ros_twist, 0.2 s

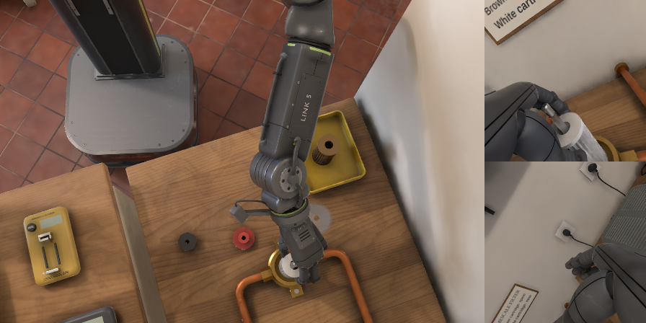R 495 12 444, 39 92 -3, 86 -38 -35, 81, tips 13 -10 103, 18 89 104, 3 90 105, -11 90 102, -24 88 86. L 630 457 109, 28 -7 -96, -82 -53 -20, 37, tips 13 -14 104, 20 -64 105, 5 -64 105, -9 -35 47, -18 -35 43. Base. Camera 656 367 960, -25 1 -97, 4 100 0

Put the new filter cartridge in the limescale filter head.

right_twist: {linear: {x: 0.000, y: 0.000, z: 0.000}, angular: {x: 0.00, y: 0.00, z: 0.00}}
right_gripper: {position: 0.081}
right_thumb: {thumb_x: 0.000, thumb_y: 0.000, thumb_z: 0.000}
right_index: {index_x: 0.000, index_y: 0.000, index_z: 0.000}
right_middle: {middle_x: 0.000, middle_y: 0.000, middle_z: 0.000}
right_ring: {ring_x: 0.000, ring_y: 0.000, ring_z: 0.000}
right_little: {little_x: 0.000, little_y: 0.000, little_z: 0.000}
left_twist: {linear: {x: 0.001, y: 0.000, z: -0.009}, angular: {x: 0.00, y: 0.00, z: 0.00}}
left_gripper: {position: 0.038}
left_thumb: {thumb_x: -0.007, thumb_y: 0.045, thumb_z: 0.005}
left_index: {index_x: 0.001, index_y: -0.023, index_z: 0.002}
left_middle: {middle_x: 0.000, middle_y: -0.027, middle_z: 0.005}
left_ring: {ring_x: 0.000, ring_y: 0.000, ring_z: 0.000}
left_little: {little_x: 0.000, little_y: 0.000, little_z: 0.000}
cmd_vel: {linear: {x: 0.000, y: 0.000}, angular: {z: 0.00}}
